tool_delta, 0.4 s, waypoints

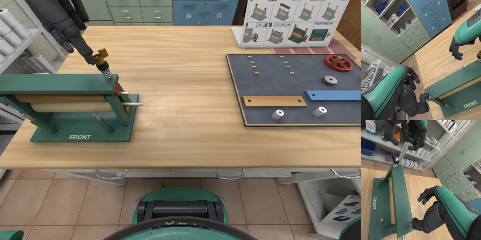R -201 160 252, -1 100 0, -76 0 65, 49, tips 14 14 125, 23 78 125, 6 78 125, -10 40 65, -21 39 60. L -381 102 205, -1 100 1, 8 1 -100, 18, tips 17 -24 107, 17 -70 107, 6 -43 74, -10 -40 66, -21 -39 60. Base. Head 0 46. Camera 378, 0 87 50, 100 0 0

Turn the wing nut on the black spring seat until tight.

R484524500499500486496t501505499i500500500m500500500r500500500l500500499 L500500500t499501500i500500500m500500500r500500499l500500500
